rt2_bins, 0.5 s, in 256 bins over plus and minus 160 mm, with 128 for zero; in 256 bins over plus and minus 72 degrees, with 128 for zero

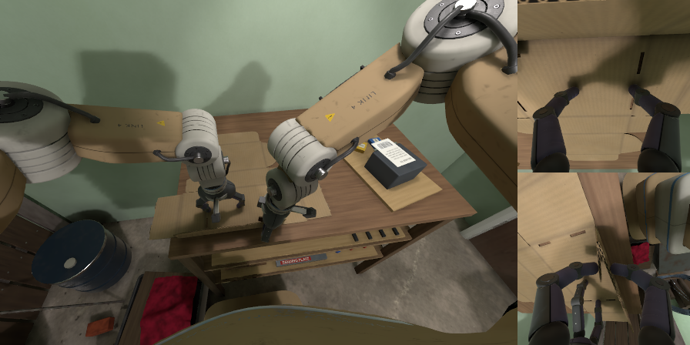R 324 -67 45, 18 12 -98, -92 36 -13, 15, tips 0 -15 130, 0 17 131. L 401 50 18, 14 -1 -99, 1 100 -1, 76, tips 0 46 146, 0 -46 147. Base. Head -9 50. Camera 93 -11 541, 63 -9 -77, -15 -99 0

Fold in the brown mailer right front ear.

0 125 111 178 129 130 116 155 128 115 129 128 140 128 128 128 128 128 128 128 96 128 128 128 128 128 128 128 128 128 128 128
